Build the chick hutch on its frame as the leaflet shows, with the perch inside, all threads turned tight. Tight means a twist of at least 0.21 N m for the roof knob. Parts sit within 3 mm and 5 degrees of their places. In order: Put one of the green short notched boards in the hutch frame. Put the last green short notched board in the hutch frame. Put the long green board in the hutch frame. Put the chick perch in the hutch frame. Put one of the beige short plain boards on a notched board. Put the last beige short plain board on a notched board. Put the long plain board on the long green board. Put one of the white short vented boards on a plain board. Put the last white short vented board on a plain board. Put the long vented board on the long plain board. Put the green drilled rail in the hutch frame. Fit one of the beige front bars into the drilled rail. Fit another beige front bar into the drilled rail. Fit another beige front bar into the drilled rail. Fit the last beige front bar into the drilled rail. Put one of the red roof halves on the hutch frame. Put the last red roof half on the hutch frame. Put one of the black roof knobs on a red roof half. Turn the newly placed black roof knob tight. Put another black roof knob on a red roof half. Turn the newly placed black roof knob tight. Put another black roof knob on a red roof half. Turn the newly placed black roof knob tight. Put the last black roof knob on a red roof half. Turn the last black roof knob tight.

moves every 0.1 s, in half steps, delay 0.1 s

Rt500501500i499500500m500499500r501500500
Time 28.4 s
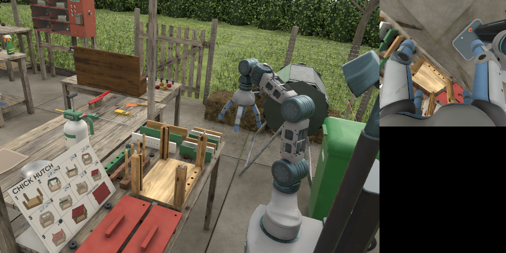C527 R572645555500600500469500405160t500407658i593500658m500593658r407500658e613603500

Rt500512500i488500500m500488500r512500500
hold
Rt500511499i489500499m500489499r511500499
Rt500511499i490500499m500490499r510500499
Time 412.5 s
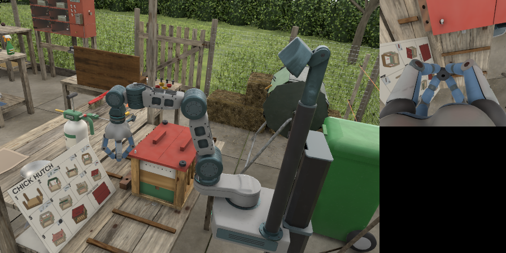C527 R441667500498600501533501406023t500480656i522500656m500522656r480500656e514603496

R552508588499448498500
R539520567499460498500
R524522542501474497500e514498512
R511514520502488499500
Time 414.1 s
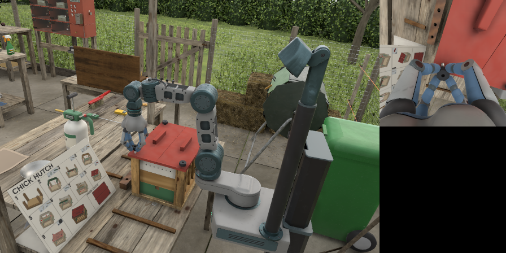C527 R453670521500600500570500429023t500479656i522500656m500521656r480500656e523601506

R501506508
R501510504
R500510500
R500510500
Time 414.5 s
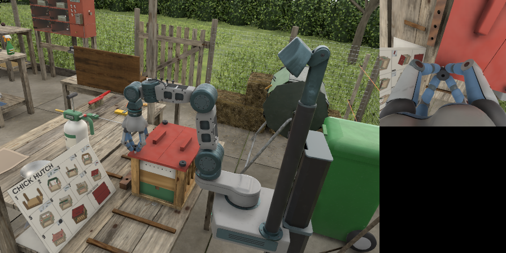C527 R453672523500600500570500429023t500479656i522500656m500521656r480500656e523601506

R500510500
R500512500
R500512500
R500510500
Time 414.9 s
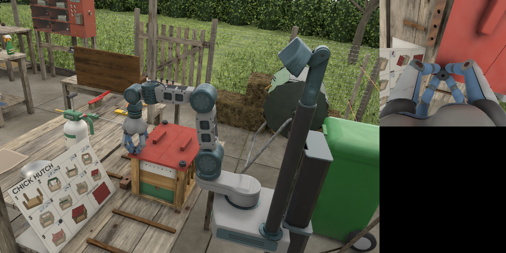C527 R453674523500600500570500429023t500479656i522500656m500521656r480500656e522602506

R502506499
R500500500
hold
hold
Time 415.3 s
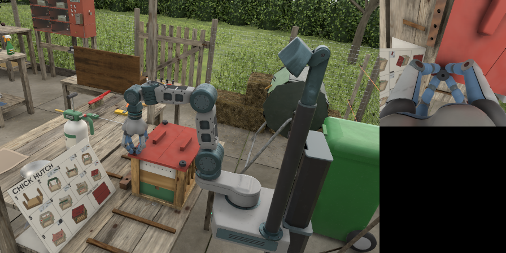C527 R453675523500600500570500429023t500479656i522500656m500521656r480500656e522602507

hold
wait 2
R500500500500504500500
R502500499500522500500
R502500499502546499500
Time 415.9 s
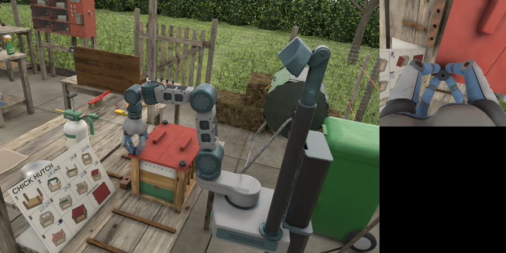C527 R453675523500600499568500426023t500479656i522500656m500521656r480500656e522602507

R500500500502574499500
R500500500500598500500
R502500499500608500500
R501500497502608499500
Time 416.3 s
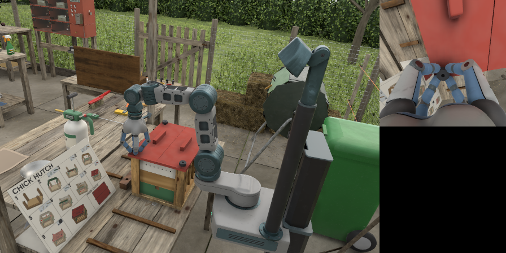C527 R453675523500600499514499401023t500479656i522500656m500521656r480500656e522602504

R499500498502608499500
R499500498500608500500
R499500498499608498500
R499500498499608498500
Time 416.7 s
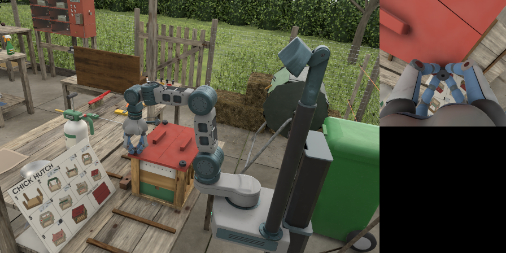C527 R453675523500600500430500428023t500479656i522500656m500521656r480500656e521602500

R499500498500608500500t500521489i465500476m500466477
R499498498500608500500
R499498498499608498500
R499498498499608498500
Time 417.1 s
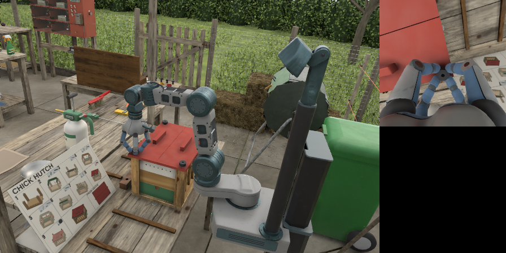C527 R453675523500600500400500492023t500479656i522500656m500521656r480500656e520602497

R499498498500608500500
R499498498500608500500
R499498498500608500500
R499498498500608500500
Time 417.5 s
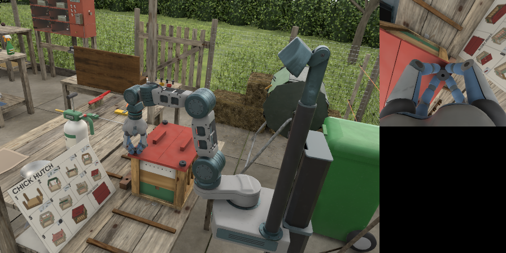C527 R453675523500600500425500567023t500479656i522500656m500521656r480500656e519602495

R499498498500608500500
R499498498500608500500i465499475r535499476
R499498498500608500500
R497498499501608502500
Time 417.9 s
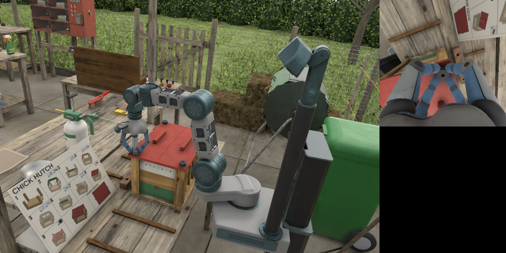C527 R453675523500600500497500600023t500479656i522500656m500521656r480500656e518603492

R500498500501608502500
R500496500501608502500
R500496500500608500500
R500496500500610500500
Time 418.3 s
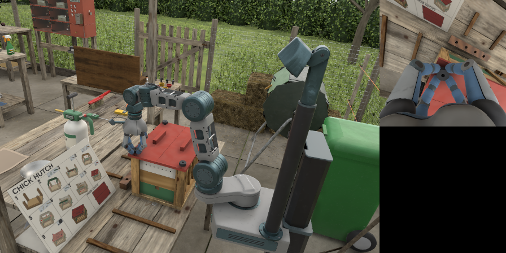C527 R453675523501600500571499571023t500479656i522500656m500521656r480500656e517603490

R500496500501610502500
R500496500501600502500
R500496500501562502500
R500496500500524500500
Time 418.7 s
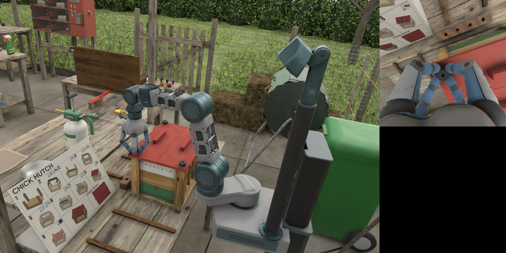C527 R453675523500600500600500504023t500479656i522500656m500521656r480500656e516604489

hold
Ri464499475r535499475
R500500500500500500500
hold
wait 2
